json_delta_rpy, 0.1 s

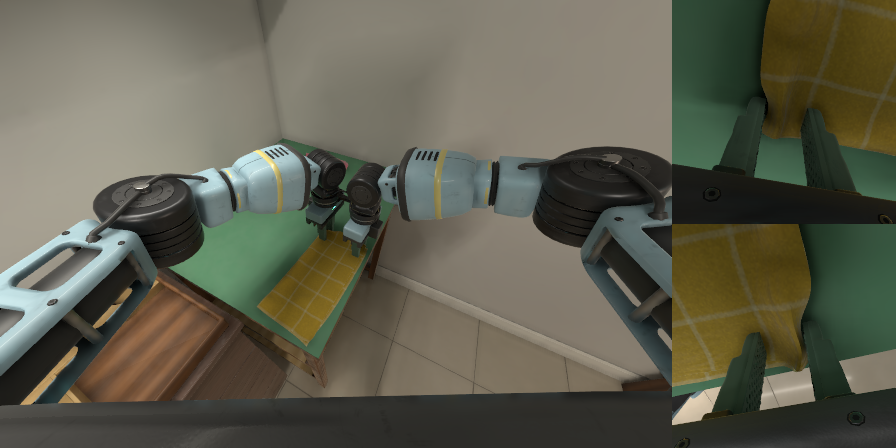R 539 -70 13, -3 1 -100, 85 -52 -3, 29. L 596 19 13, -3 1 -100, -85 53 3, 28. Base. Camera 189 -1 511, 66 -1 -75, -2 -100 0

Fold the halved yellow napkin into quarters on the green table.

{"right": {"position": {"x": -3.3, "y": 2.1, "z": 0.2}, "rotation": {"roll": 0.1, "pitch": 0.1, "yaw": 0.1}, "grip": 0.18}, "left": {"position": {"x": -2.5, "y": 1.6, "z": 0.1}, "rotation": {"roll": 0.4, "pitch": 0.0, "yaw": -0.2}, "grip": 0.17}}
